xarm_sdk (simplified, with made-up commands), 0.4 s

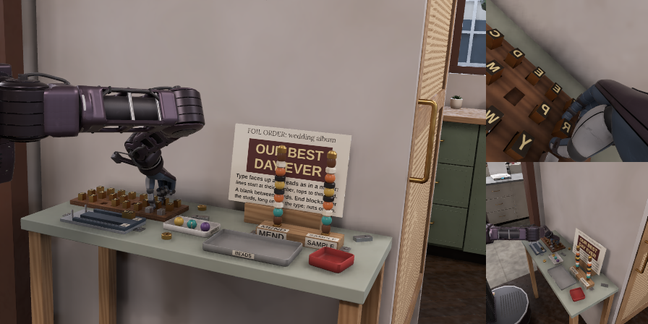R 571 -35 26, 0 0 -100, 99 15 0, 14, tips 12 21 104, 13 58 105, 5 36 62, -8 34 55, -18 33 50. Base. Camera -541 -975 462, 83 51 -21, 53 -85 5
arm.set_servo_cartesian([570.7, -35.3, 25.5, -179.8, -0.1, 98.4])
arm.set_gripper_position(145)
arm.move_thumb(12.4, 20.6, 104.2)
arm.move_index(12.7, 57.9, 105.1)
arm.move_middle(5.5, 36.2, 62.0)
arm.move_ring(-8.1, 33.6, 55.4)
arm.move_little(-17.9, 33.0, 50.2)
base.move(0.0, 0.0, 0.0)

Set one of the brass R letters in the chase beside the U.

arm.set_servo_cartesian([570.6, -35.2, 25.8, -179.9, -0.1, 98.4])
arm.set_gripper_position(82)
arm.move_thumb(12.4, 24.6, 104.2)
arm.move_index(12.7, 53.9, 105.1)
arm.move_middle(5.4, 36.3, 62.2)
arm.move_little(-17.6, 32.6, 49.8)
